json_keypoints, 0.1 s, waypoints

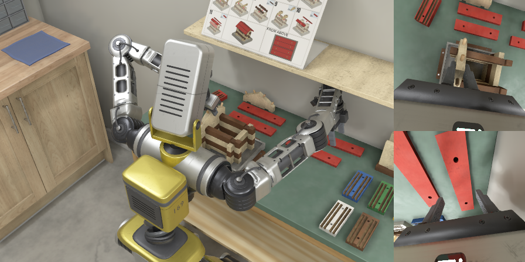R 622 -283 49, 2 -26 -97, 100 6 0, 75. L 361 112 163, 47 0 -88, 0 -100 0, 19. Base. Camera -650 -665 1198, 57 48 -66, 62 -79 -4
{"right": {"points": [620.1, -251.8, 165.0, 574.7, -286.0, 49.2, 669.2, -280.2, 49.1]}, "left": {"points": [305.2, 111.8, 268.7, 361.2, 92.8, 162.5, 361.3, 131.5, 162.7]}, "base": [0.0, 0.0, 0.000]}

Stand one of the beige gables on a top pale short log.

{"right": {"points": [619.6, -251.0, 165.2, 574.0, -285.1, 49.4, 668.5, -279.8, 49.3]}, "left": {"points": [305.1, 111.9, 268.2, 361.1, 88.0, 161.9, 361.2, 136.5, 162.1]}, "base": [0.1, 0.0, 0.001]}
